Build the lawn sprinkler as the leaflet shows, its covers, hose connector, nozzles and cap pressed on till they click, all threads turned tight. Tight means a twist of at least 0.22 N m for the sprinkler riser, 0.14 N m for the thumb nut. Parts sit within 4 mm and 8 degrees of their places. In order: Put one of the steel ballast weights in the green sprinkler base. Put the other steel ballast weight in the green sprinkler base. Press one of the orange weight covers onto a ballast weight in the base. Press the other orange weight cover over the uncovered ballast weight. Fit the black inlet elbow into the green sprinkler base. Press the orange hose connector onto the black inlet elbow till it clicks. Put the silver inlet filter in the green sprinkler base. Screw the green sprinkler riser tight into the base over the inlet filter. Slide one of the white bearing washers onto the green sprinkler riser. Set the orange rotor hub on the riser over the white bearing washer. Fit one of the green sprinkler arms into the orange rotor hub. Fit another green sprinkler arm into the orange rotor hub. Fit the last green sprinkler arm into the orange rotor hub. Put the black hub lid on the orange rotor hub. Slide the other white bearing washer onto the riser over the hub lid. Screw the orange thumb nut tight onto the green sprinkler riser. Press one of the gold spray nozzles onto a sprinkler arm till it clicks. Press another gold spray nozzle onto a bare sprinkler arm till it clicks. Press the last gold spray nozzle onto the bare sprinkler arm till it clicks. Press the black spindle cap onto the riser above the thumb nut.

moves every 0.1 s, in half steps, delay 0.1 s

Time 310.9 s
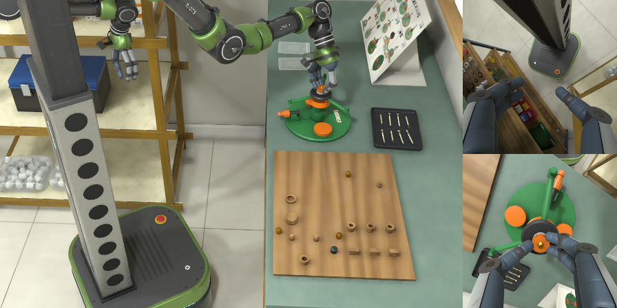C544 R568783621500600501457499590017t500482645i512516646m488516646e491715586 L409790649509592461437536569049t500534646i512468646m488467647e337708629

R498498499500640500500
R498498499499636502500
R496498499499626502500
R496498499499608502500
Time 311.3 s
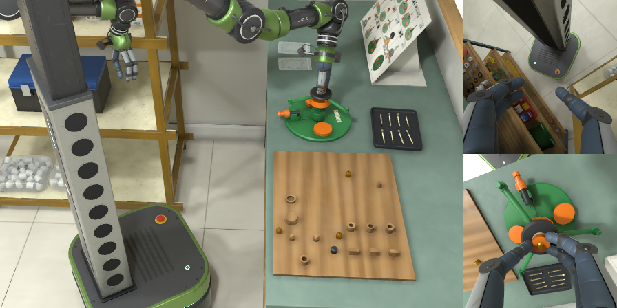C544 R568783621501600500534500594017t500482645i512516646m488516646e504703592 L409790649509592461437536569049t500534646i512468646m488467647e337708629

R497498497502574501500
hold
R497498497502514501500
hold
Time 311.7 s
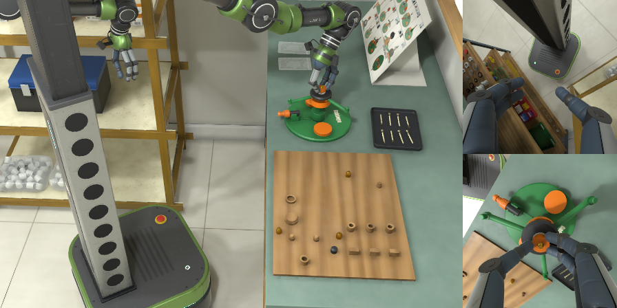C544 R567783621500600500574500567017t500482645i512516646m488516646e511697592 L409790649509592461437536569049t500534646i512468646m488467647e337708629

hold
hold
R498498499500498500500t500505499i500496499m500496499
R498498499500492500500t500501500i500500501m500500501
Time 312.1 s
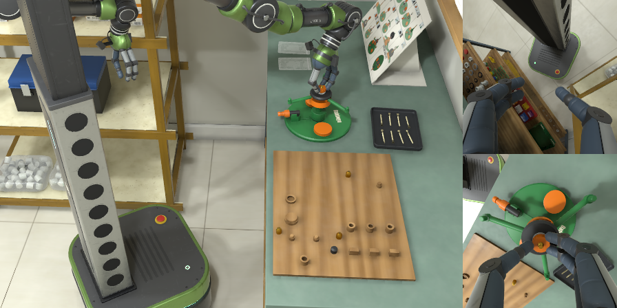C544 R567783621500600500575500566017t500482645i512517646m488516646e511696591 L409790649509592461437536569049t500534646i512468646m488467647e337708629

R499498498500470500500t500499500i500502500m500502500
R499498498500444500500t500498500i500503500m500503500
R499500498500410500500t500496499i500504499m500504499
R498498499500386500500t500496500i500504500m500504500
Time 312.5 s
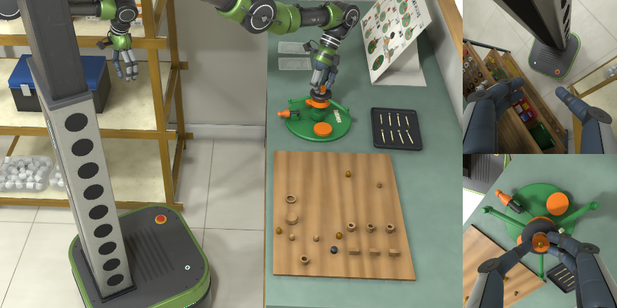C544 R567783621500600500561500579022t500480645i512520647m488519647e510697592 L409790649509592461437536569049t500534646i512468646m488467647e337708629

R498498499500370500500t500497500m500503500
R499498498500366500500i500502500m500503500
R499498498498362499500i500502500
R499498496499362498500
